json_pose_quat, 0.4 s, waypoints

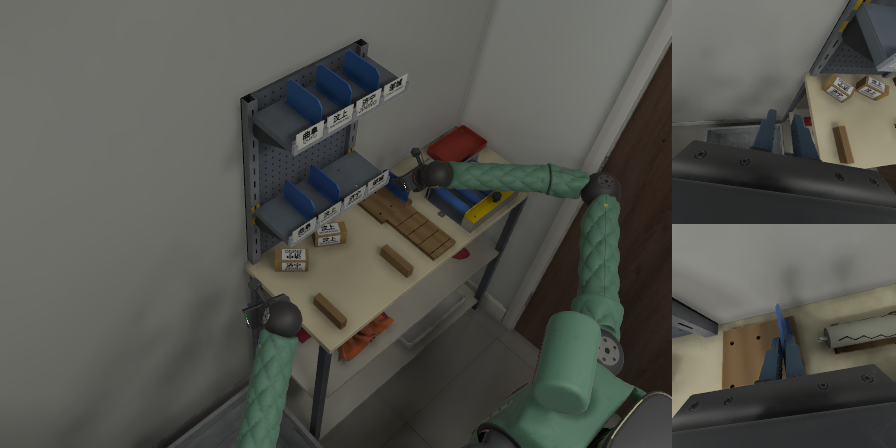R 904 -377 74, 71 0 -71, 0 -100 0, 6. L 731 367 248, 68 -18 -71, -26 -97 0, 22. Base. Camera 9 919 1656, 43 -48 -76, -68 -73 8
{"right": {"position": [0.904, -0.377, 0.074], "rotation": [0.001, -0.924, 0.001, -0.382], "gripper": 0.006}, "left": {"position": [0.731, 0.367, 0.248], "rotation": [0.050, 0.916, -0.120, 0.380], "gripper": 0.022}, "base": [0.000, 0.000, 0.000]}

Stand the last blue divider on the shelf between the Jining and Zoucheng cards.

{"right": {"position": [0.903, -0.377, 0.074], "gripper": 0.000}, "left": {"position": [0.732, 0.367, 0.248]}}
